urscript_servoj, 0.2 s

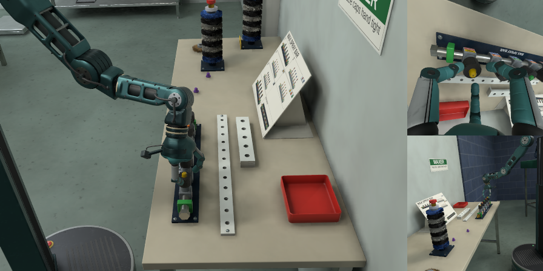R joints 44 36 50 -26 -84 -92, 425 -348 122, 15 18 -97, 62 75 24, 50, tips 0 -33 153, 29 16 153, -29 17 153. Torso joints 839. Base. Camera 143 -1209 895, 31 75 -58, 92 -40 -3
servoj([0.7607, 0.6265, 0.8726, -0.4608, -1.4724, -1.5978])
rq_move(169)
set_thumb([0.000, -0.033, 0.153])
set_index([0.029, 0.016, 0.153])
set_middle([-0.029, 0.017, 0.153])
set_torso([0.839])
set_base([0.000, 0.000, 0.0000])

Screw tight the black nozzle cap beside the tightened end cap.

servoj([0.7262, 0.5627, 1.0938, -0.4229, -1.4636, -1.9823])
rq_move(168)
set_thumb([0.000, -0.034, 0.152])
set_index([0.028, 0.016, 0.152])
set_middle([-0.029, 0.017, 0.152])
